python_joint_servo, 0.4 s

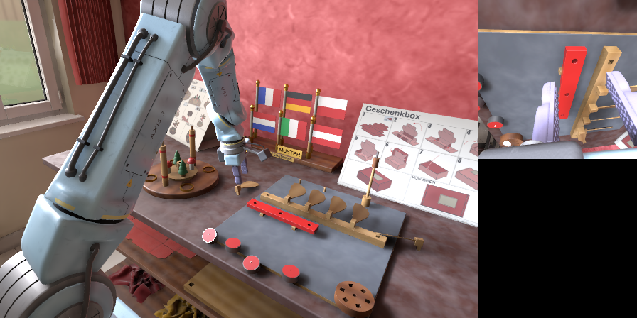R joints 5 31 24 107 -44 48 -82, 561 86 122, 15 -11 -98, 94 31 11, 44. Torso joints 452. Base. Camera -16 -336 500, 74 54 -41, 60 -80 3
arm.servo_j([0.079, 0.545, 0.414, 1.866, -0.776, 0.846, -1.426])
arm.gripper.move(0.044)
torso.move(0.452)
base.move(0.000, 0.000, 0.000)

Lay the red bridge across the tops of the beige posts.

arm.servo_j([0.314, 0.656, 0.448, 1.790, -0.671, 0.889, -1.528])
torso.move(0.451)
